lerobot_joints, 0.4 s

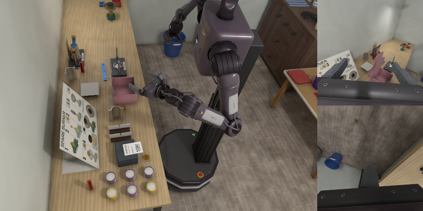R joints 74 114 -127 119 -27 -37 -48, 201 -533 968, 15 -36 -92, 80 59 -11, 0. L joints -18 20 32 141 -69 -2 -129, 419 159 1267, 67 -71 -22, -72 -69 2, 110. Torso joints 928. Base. Camera 454 1000 2105, -10 -63 -77, -99 6 9
{"right_j1.pos": 74.1, "right_j2.pos": 113.6, "right_j3.pos": -127.3, "right_j4.pos": 119.2, "right_j5.pos": -27.0, "right_j6.pos": -36.7, "right_j7.pos": -48.1, "right_grip.pos": 0, "left_j1.pos": -18.3, "left_j2.pos": 19.9, "left_j3.pos": 31.8, "left_j4.pos": 141.2, "left_j5.pos": -69.5, "left_j6.pos": -2.1, "left_j7.pos": -129.0, "left_grip.pos": 100, "t1.pos": 928.4, "forward.pos": 0.0, "left.pos": 0.0, "turn_left.pos": 0.0}

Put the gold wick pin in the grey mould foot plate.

{"right_j1.pos": 74.1, "right_j2.pos": 113.6, "right_j3.pos": -127.3, "right_j4.pos": 119.1, "right_j5.pos": -27.0, "right_j6.pos": -36.5, "right_j7.pos": -48.2, "right_grip.pos": 0, "left_j1.pos": -18.3, "left_j2.pos": 19.9, "left_j3.pos": 31.7, "left_j4.pos": 141.3, "left_j5.pos": -69.4, "left_j6.pos": -2.3, "left_j7.pos": -129.0, "left_grip.pos": 100, "t1.pos": 928.4, "forward.pos": -54.4, "left.pos": -78.6, "turn_left.pos": 0.1}
